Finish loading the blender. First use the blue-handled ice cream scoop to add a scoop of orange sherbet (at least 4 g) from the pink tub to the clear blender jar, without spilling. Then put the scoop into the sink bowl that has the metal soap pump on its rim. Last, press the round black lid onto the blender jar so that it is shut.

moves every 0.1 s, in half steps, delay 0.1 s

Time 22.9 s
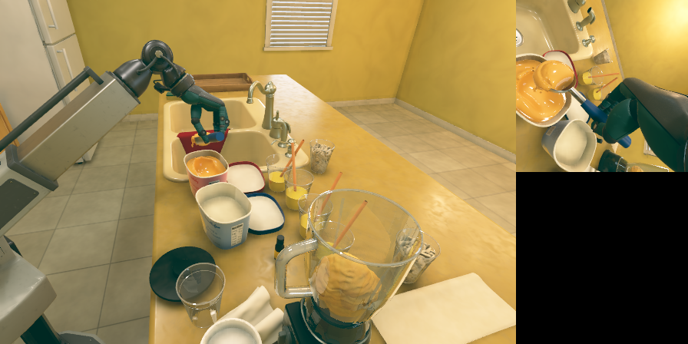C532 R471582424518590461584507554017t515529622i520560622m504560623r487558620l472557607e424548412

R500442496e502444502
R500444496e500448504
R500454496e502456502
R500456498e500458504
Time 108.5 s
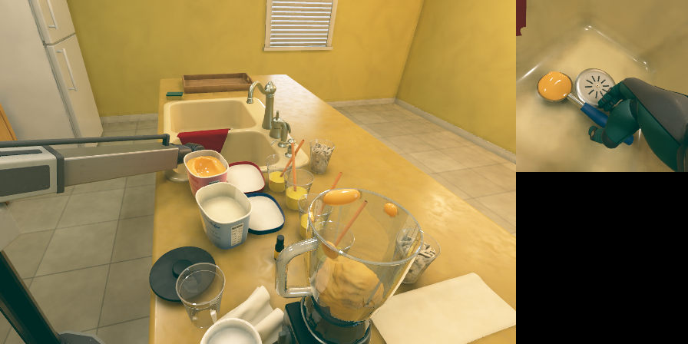C532 R454683500472595510594525523042t515519622i521577623m504574622r488576619l473578607e428623465

hold
hold
Rm500504501
hold
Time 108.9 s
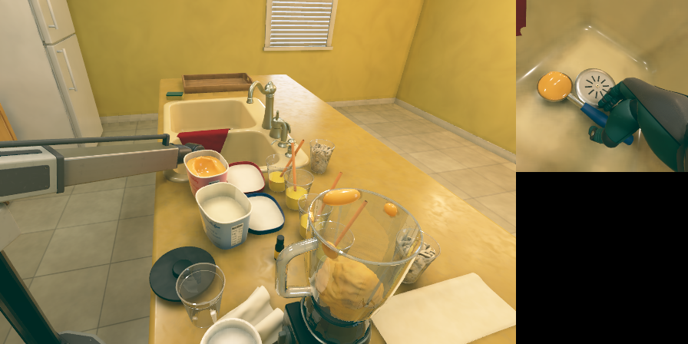C532 R454683500472595510594525523042t515519622i521577623m504574622r488576619l473578607e428623465

Rm500505501
hold
hold
Rm500505501
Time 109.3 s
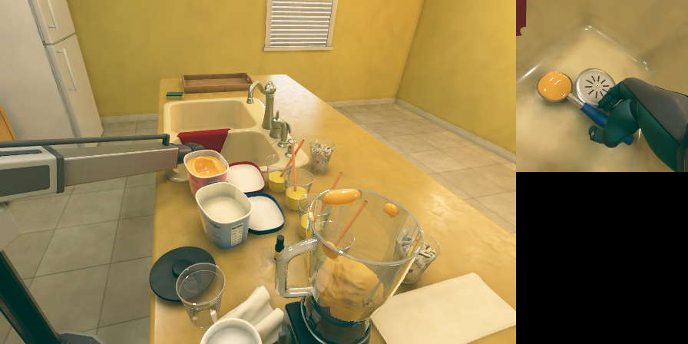C532 R454683500472595510594525523042t515519622i521577623m504575622r488576619l473578607e428623465

hold
R500498498t500499500i500501500m500507501r500502500l500502500
R500486498m500508501
R500468498
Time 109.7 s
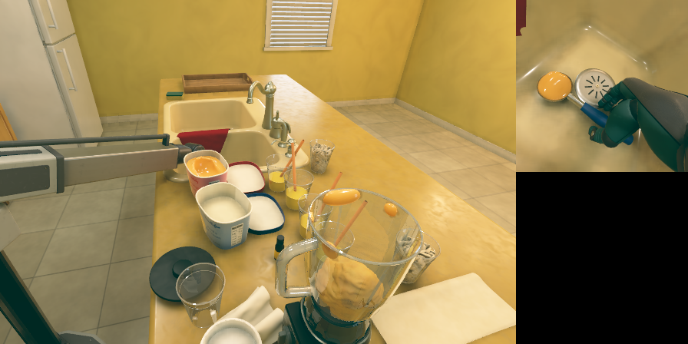C532 R454683500472595510594525523043t515519622i521577623m504576623r488577619l473578607e428622465

R500444498t500497500i500503500r500503500l500503499
R500426496i500502501m500498500r500502500l500502500
R500408494t500496500i500503501m500499500r500503500l500503499
R498398494t500498500i500501500m500498499l500501500
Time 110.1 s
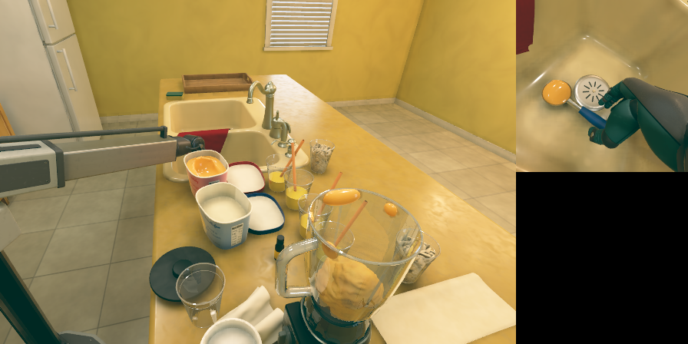C532 R454672500472595511594525523049t515516622i521579623m504582623r488580619l473581606e428613464

R498390494t500498500i500502500m500500499r500502500l500502500
R498388494t500498500m500501500r500502500
R498390494i500502500m500502500
R498390494t500498500i500502500m500502500r500502500l500502500
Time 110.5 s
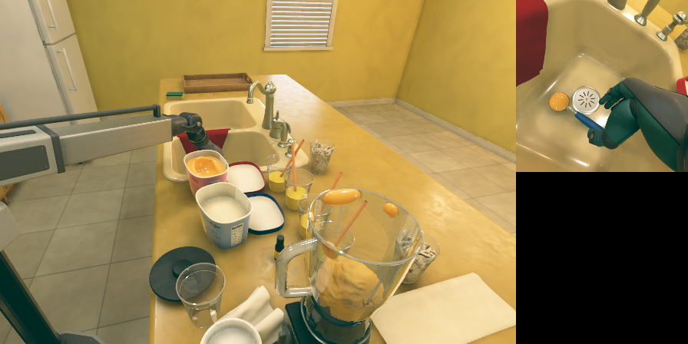C532 R453650499472595511594525523052t515514622i521582623m504581623r487582619l473583606e427593463

R498390494500500500500
R499390492t500498500m500502500r500502500
R499390492m500501500r500501500l500501500
R499392488t500498500i500502500m500502500r500502500l500502499
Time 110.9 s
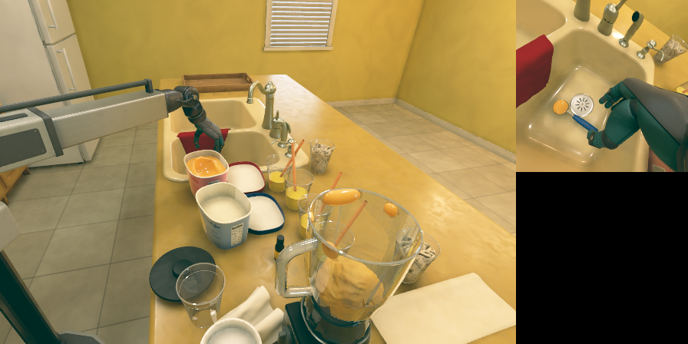C532 R453626498472596511594525523056t515512622i521584623m504583623r487584619l473585606e426573462

R500394478498502500500
R500398464496502498500t500498500i500502500m500502500r500502500
R502408444492504497500t501498500i500502500m500502500r500502500l500502499
R503422426488506497500t501497500m500502500r500502500
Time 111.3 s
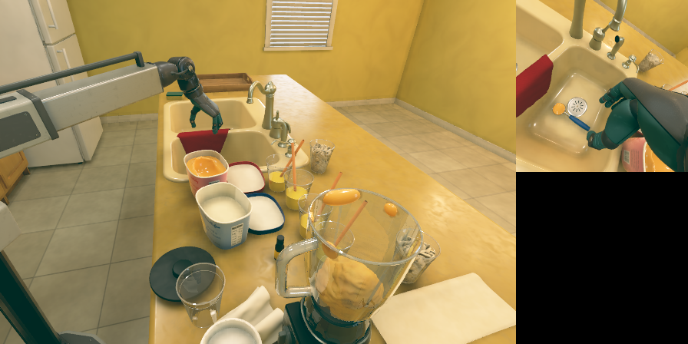C532 R452604493473596510595524522060t514510622i521586623m504585623r487586619l473587605e425553458

R506440412486506495500i500502500m500503500r500503500l500502499
R507454402486506495500t500498500m500502500r500502500
R507468396484508495500t500497500i500503500m500503500r500503500l500502499
R507478394482508495500t500498500i500502500r500501500
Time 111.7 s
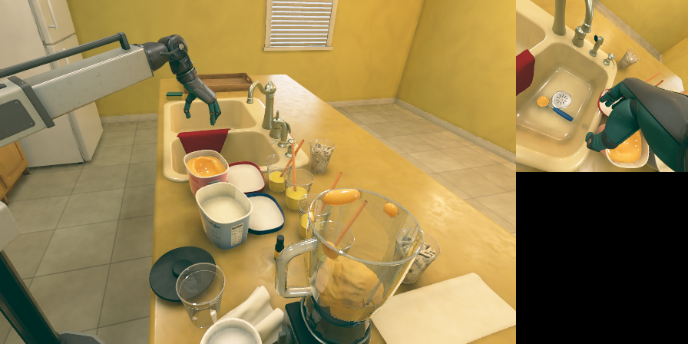C532 R453590475477597502596523515065t515508622i521588623m504588623r487588619l473589604e423541447

R509482392482508493500t500497500i500503499m500503500r500503500l499503499
R510484390482508493500t500499500i500501500m500501500r500501500l500501500
R508486390482508495500t500496500i500503499m500503500r500504500l500503499
R510488390482508495500t500499500i500501500m500501500r500501500l500501500
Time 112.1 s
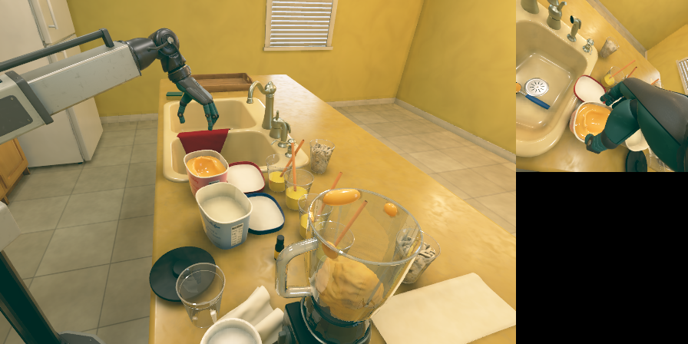C532 R454586453481598492598519507071t515505622i521590623m504591623r487591619l472591603e420538433

R510492390484508493500t500496500i500504499m500504500r500504500l500503499
R510496390484506493500t500499500i500501500m500501500r500501500l500501500
R508500390484506495500t500496500i500504499m500504500r500504500l500503499
R510504390484508495500t500499500i500501500m500501500r500501500l500501500
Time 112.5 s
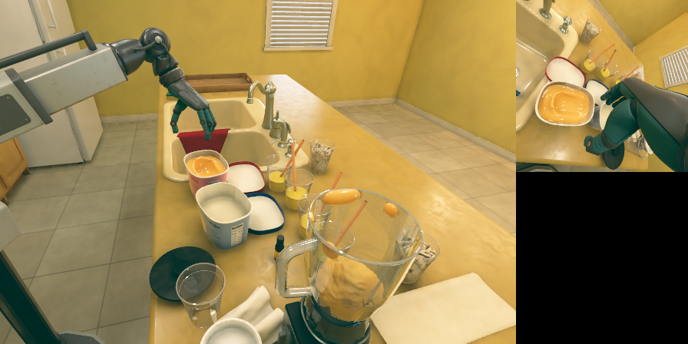C532 R455584432485597483599516500076t515502622i521593622m504593623r487594619l472593603e418537418

R510506388484508495500t500497500i500503499m500504500r500503500l500503499
R510510390482508495500t500499500i500501500m500501500r500501500l500501500
R510512390484508495500t500497500i500503499m500503500r500503500l500502499
R508514390484506495500t500498500i500501500m500501500r500502500
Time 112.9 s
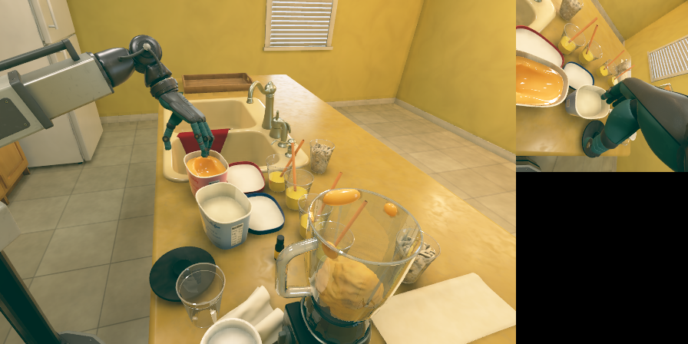C532 R457585406487595472599511492082t515499622i521596621m504596623r487596619l472596602e417540403

R508518390484506495500t500497500i500503499m500503500r500503500l500502499
R509520392486506493500
R509522392486506493500t500498500m500503500r500502500l500502499
R507526394486506495500t500498500i500502500r500502500
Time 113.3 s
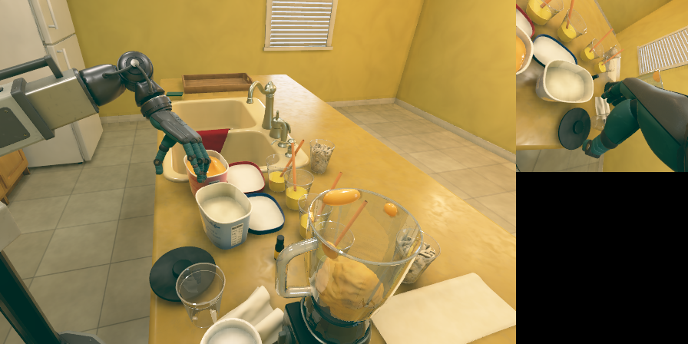C532 R459589383489592463599506486087t515496622i521598621m504599623r487599619l472597601e416546388

R504544406486506495500t500498500i500502499m500503500r500502500l500502499
R502562420488506495500t500498500m500502500
R498580444t500498500i500502499m500503500r500502500l500502499
R496590468496502498500t500498500
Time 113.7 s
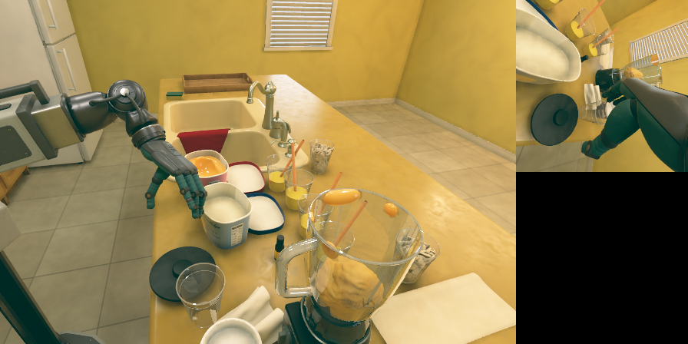C532 R459596365491589456598502482092t515494622i521600620m504601623r487602619l472599600e414555376

R493594485t500497500i500502499m500502500l500502499
R492588493t500498500r501502500
R492570495i500502499m500502500r501501501
R494550498r500501500
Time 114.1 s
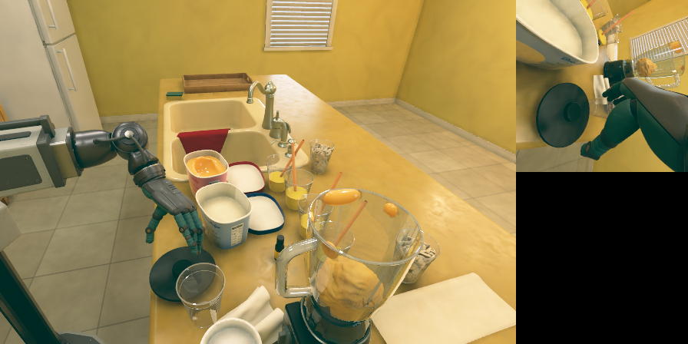C532 R458617359491588454598500480093t515491622i521602619m504604623r487604619l472601599e412572373

R498526498i500501500r500501500
hold
hold
hold
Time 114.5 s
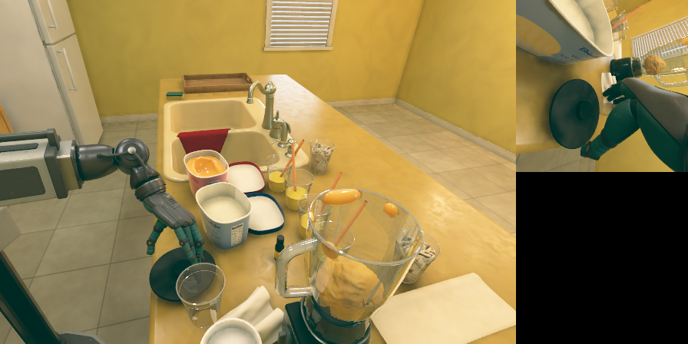C532 R457624359491588454598499480093t515490622i521604619m504605623r488605620l472601598e411577373

hold
hold
R500502498
hold
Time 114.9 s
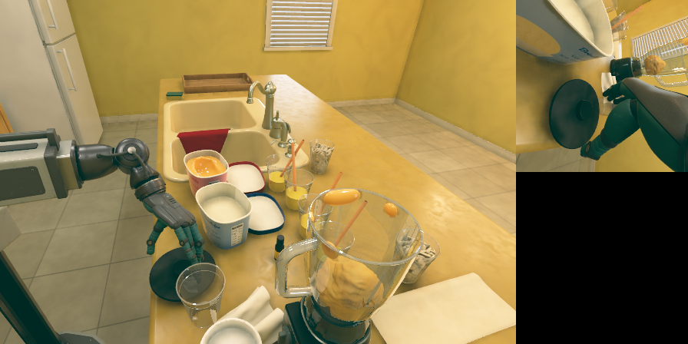C532 R457624359491588454598500480093t515490622i521604619m504605623r488606620l472601598e411577373

hold
hold
Rm500499500
Ri498500500m500488501r500497501l500499501
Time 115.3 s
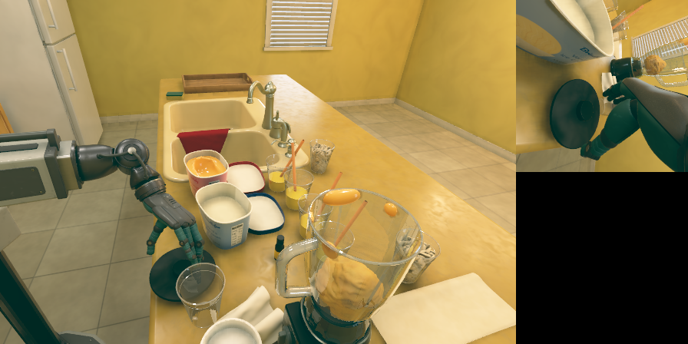C532 R457624359491588454598500480093t515490622i521604619m504605623r488606620l472601598e411577373

Ri496500500m500458493r500466502l500484506
Ri495500500m501445481r501443488l504457504
Ri496500500m502448469r503436466l508439484
Rm503471474r504457457l508450470
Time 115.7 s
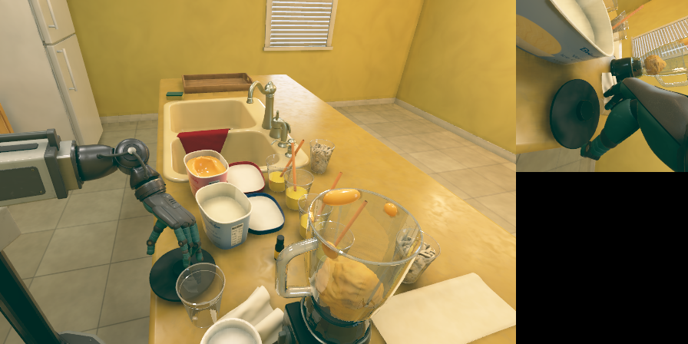C532 R457624359491588454598500480080t515490622i518604619m503568618r487575622l473584605e411577373

Rr502482470l506473473
Rm500495492r501496489l503491482
Rm500497493r500499497l502497493
R502502496t500501500r500499496l502499494
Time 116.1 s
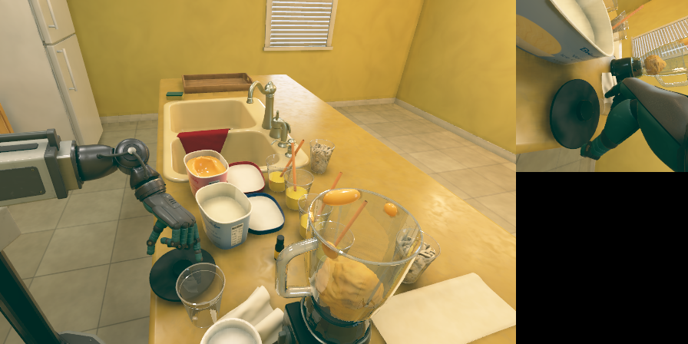C532 R457624359491588454598500480065t515491622i516604618m506538592r491532581l480534576e411577373

R504504496t500505501i500495502r500498496l502499497
R504506496t500501500i500499501r500499497l501500498
R504506496t501503500i500497501r500500499
R506506496t500503499i499496501
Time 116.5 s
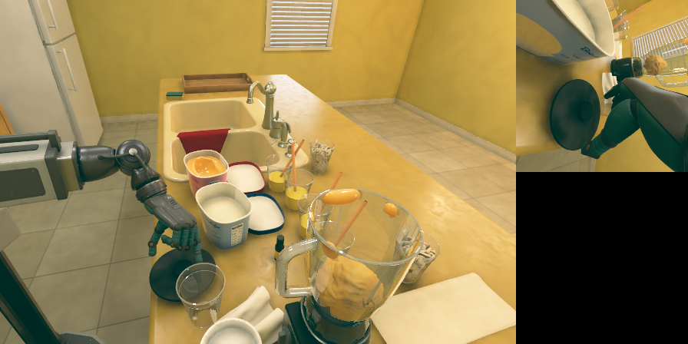C532 R457625359491588454598500480061t515493623i516601619m506536587r491531579l482532571e412578373

R506504496
R504504496t500504500i500496501
R504506496t500505500i500497501
R506506496t500505500
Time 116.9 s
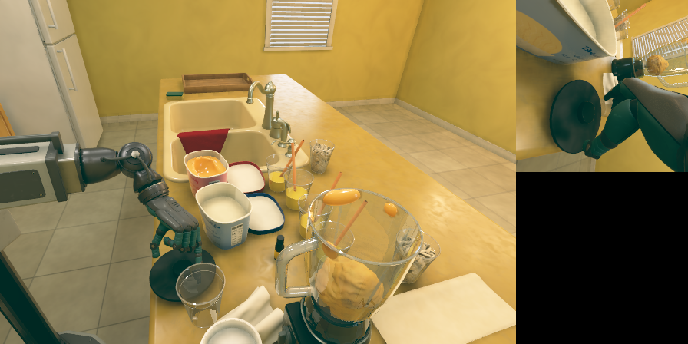C532 R458626358491588454598500480055t515496622i515597620m506536587r491531578l482532570e413579372

R506506496t500505500
R504506496t500505500i500496501
R504506496t500504500i500496501
R506508496t500504500i500495501
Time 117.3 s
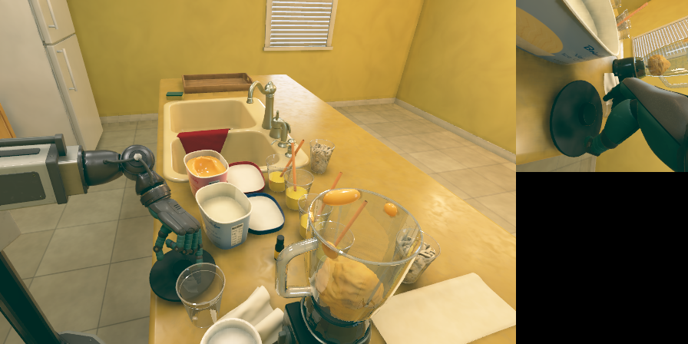C532 R459628358491588454598500480048t515502622i515594621m506536587r491531578l482532570e414580372

R506510496t500503500i500495501
R504514496t500503500i500495501
R502518496i500495501
R500520498t500502500i500495500
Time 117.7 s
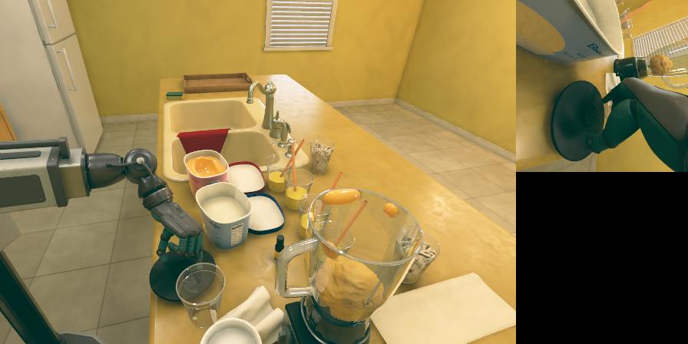C532 R460630358491588454598500480041t515506622i515588622m506536586r491531578l482532570e415582372

R500522498t500502500
R500518498t500502500
Rt501502500
Rt502503500i499496500
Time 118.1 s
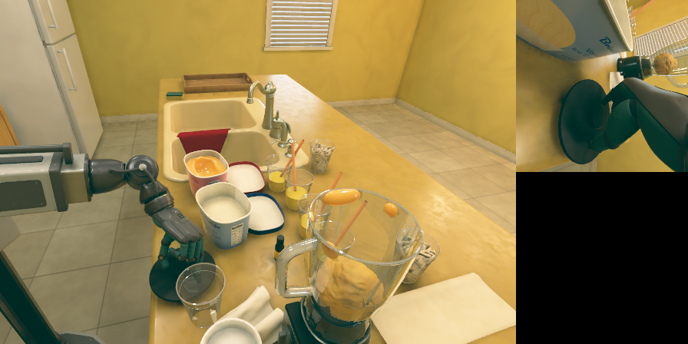C532 R460633358491588454598500480037t513508622i516583623m506536586r491531578l482532570e415585372

Rt503504501i500492501
Ri500491500
Rt503504500i500494500
Rt503505500i500504500
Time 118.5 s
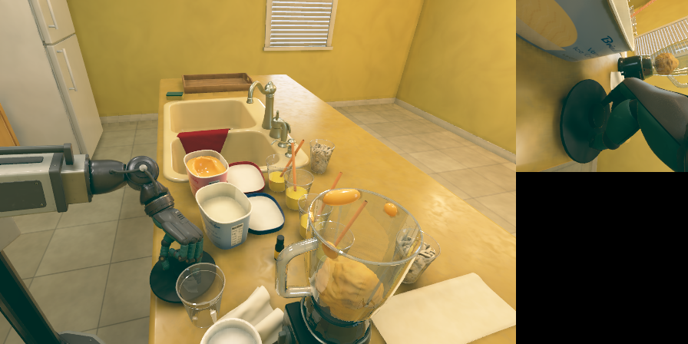C532 R460634358491588454598500480032t512510622i515578623m506536586r491531578l482532570e415585372

hold
Rt503505500
Rt503505500i500503500
Rt503505500i500503500
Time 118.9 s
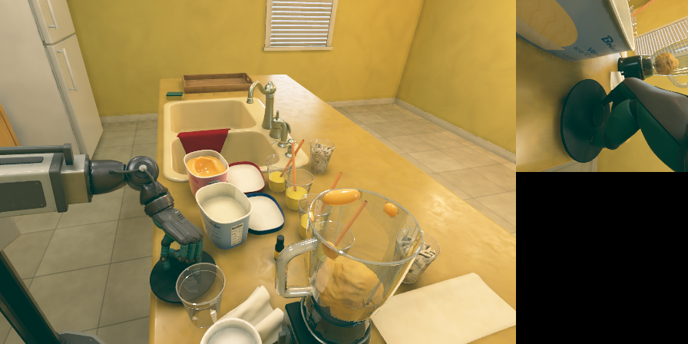C532 R460634358491588454598500480031t512513622i515582623m506536586r491531578l482532570e415585372

hold
hold
hold
hold
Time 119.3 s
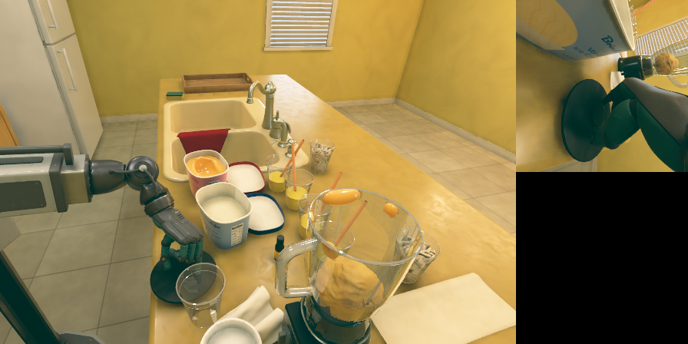C532 R460634358491588454598500480031t512514622i515584623m506536586r491531578l482532570e415585372

hold
Rt503501500
Rt503504499i500496500r500500499
Rt503507499i500492500m501498496r500499496l501499496
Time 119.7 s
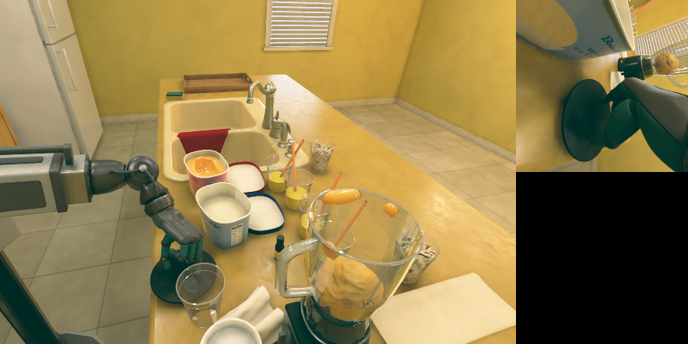C532 R460634358491588454598500480031t513514622i515584623m506536586r491531578l482532570e415585372

Rt503508499l502499496
Rt503508499i500494500m501498496r500499496
Rt502507500i500495500m500498496r500499496l502500496
Ri500495500m500498496r500499496l501499496
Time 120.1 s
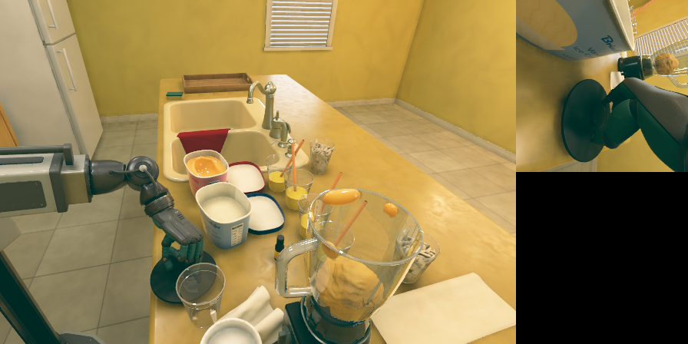C532 R460634358491588454598500480023t513518621i515579623m507534583r491531575l483531566e415585372

Rt502505500i500495500m500499496r500499496
Rt502506500i500494500m500499496r500499496l501500497
Rt503506499i501493499m500499496r500499496
Rt503508499i501491499m500499496r500499496l501500498
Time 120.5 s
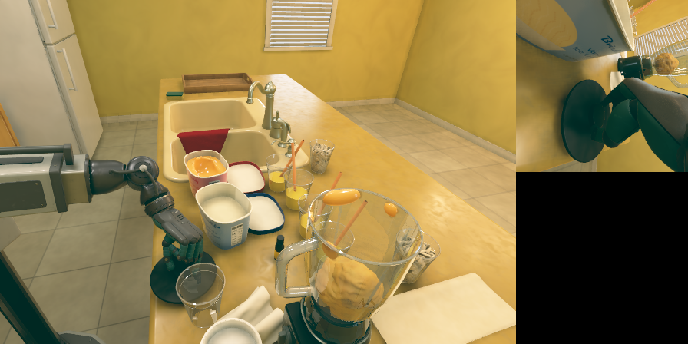C532 R460634358491588454598500480019t513521621i515577623m507533578r491529571l483530562e415585372

Rt503509499m500500497r500500496
Rl500500499
Rm500501498r500500497
hold
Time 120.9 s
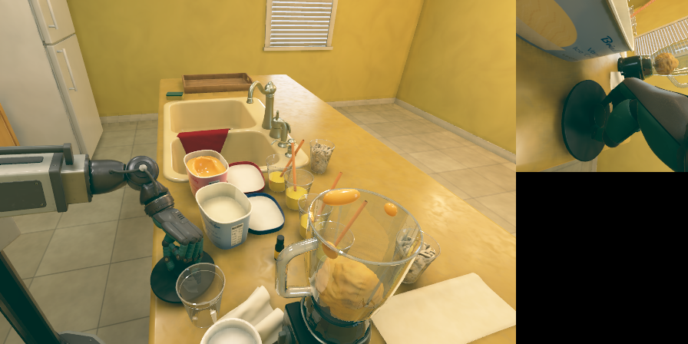C532 R460634358491588454598500480017t513522621i515576623m507532574r492529568l483531559e415585372

hold
R498488502
R493470508
R487450511
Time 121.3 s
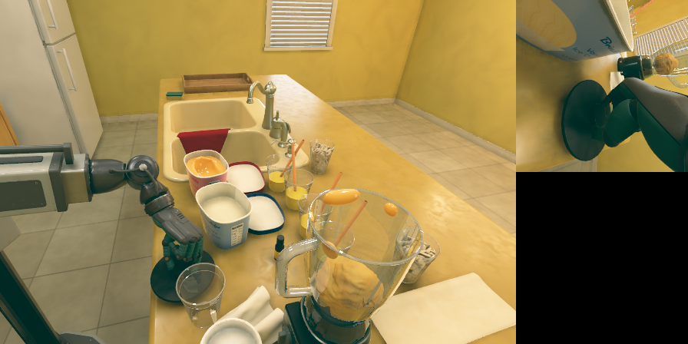C532 R460633358491588454598500480017t514522622i515576623m507533573r492529567l483531559e415584373

R485432515t500508499r500501498
R487412513
R493398512500498500500
R502390506500492502500
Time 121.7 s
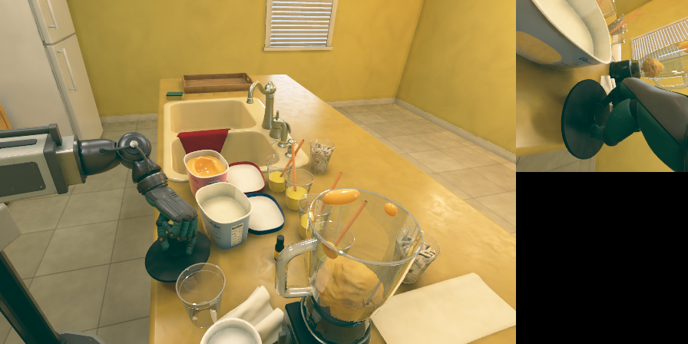C532 R458622362491588454598499480017t515523622i515576623m507533573r492529567l483531558e412573375

R512388503500486502500
R524390496500480500500
R537394491500476500500
R547400481498474500500t500507498i501491500r500500498
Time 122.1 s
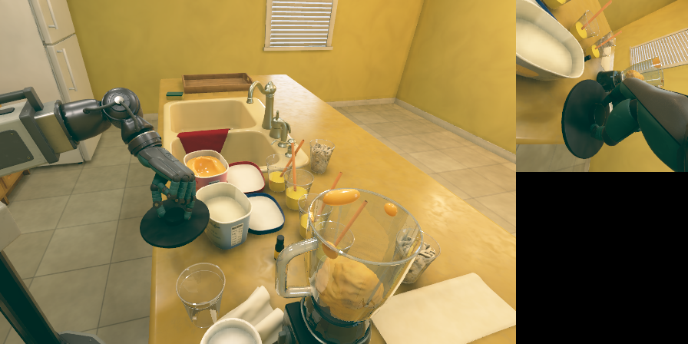C532 R459595363495589454599500490017t515523622i515576623m507533573r492529566l483531558e412554374

R556404472498476500500
R563410462500480500500
R567416457500484498500
R569422453500486498500
